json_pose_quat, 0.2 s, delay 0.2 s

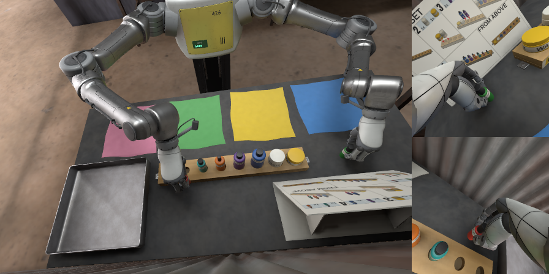R 747 -143 120, 1 1 -100, 100 -3 1, 18, tips 15 31 134, 26 66 135, 6 64 135, -11 47 60. L 686 449 46, 0 0 -100, -98 21 0, 15, tips 16 -33 134, 26 -68 135, 6 -61 134, -11 -46 60. Base. Camera 964 -6 759, -50 -7 -86, 7 99 -12
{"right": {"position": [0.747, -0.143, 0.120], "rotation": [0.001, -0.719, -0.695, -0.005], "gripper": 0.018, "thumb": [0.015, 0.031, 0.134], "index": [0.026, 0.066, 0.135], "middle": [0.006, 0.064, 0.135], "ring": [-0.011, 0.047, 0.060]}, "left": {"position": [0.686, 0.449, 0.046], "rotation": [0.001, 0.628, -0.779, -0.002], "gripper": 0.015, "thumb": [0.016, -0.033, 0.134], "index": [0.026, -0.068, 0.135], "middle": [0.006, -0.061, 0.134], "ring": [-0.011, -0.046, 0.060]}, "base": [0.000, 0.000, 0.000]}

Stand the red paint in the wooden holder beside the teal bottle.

{"right": {"position": [0.693, -0.153, 0.110], "rotation": [0.003, -0.711, -0.703, -0.001], "gripper": 0.003, "thumb": [0.015, 0.048, 0.129], "index": [0.025, 0.057, 0.132], "middle": [0.007, 0.057, 0.132], "ring": [-0.011, 0.046, 0.060]}, "left": {"gripper": 0.001, "thumb": [0.010, -0.048, 0.129], "index": [0.024, -0.057, 0.132], "middle": [0.006, -0.059, 0.134]}}
